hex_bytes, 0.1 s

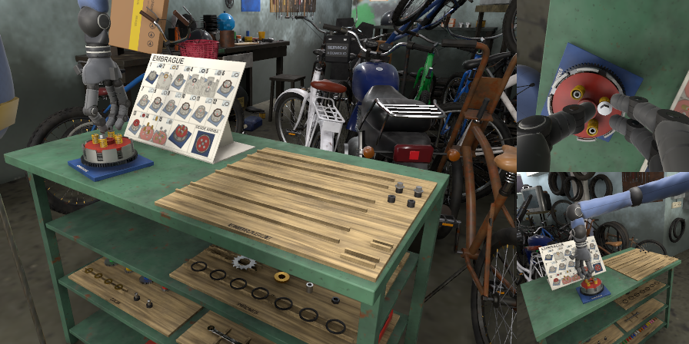R -411 288 1083, 0 100 0, 41 0 91, 18, tips 0 -21 177, 15 19 178, -15 20 178. Base. Camera 403, 0 37 93, 100 0 0

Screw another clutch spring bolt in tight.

7FB7FE7F18028095DEE14800800800800800800800800800800800800
